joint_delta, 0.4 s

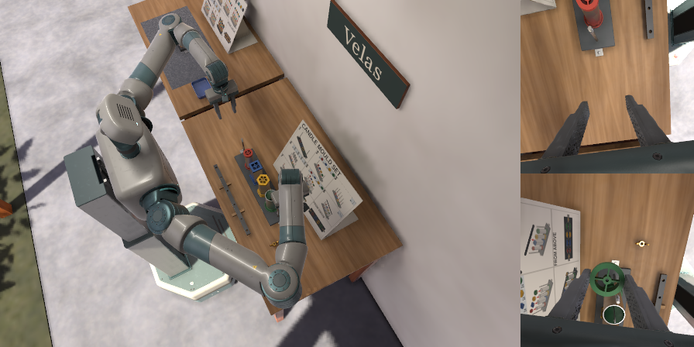R joints 111 61 -110 126 97 -83 -23, 478 -317 1051, 1 -1 -100, -100 6 -1, 55. L joints 95 49 -86 133 97 -93 -6, 445 208 1063, 0 0 -100, -100 0 0, 60. Torso joints 753. Base. Camera 227 -739 2335, 15 43 -89, 89 -44 -6

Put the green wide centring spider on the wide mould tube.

R485380515551506541637490 L501500501500501500501500 B500500500
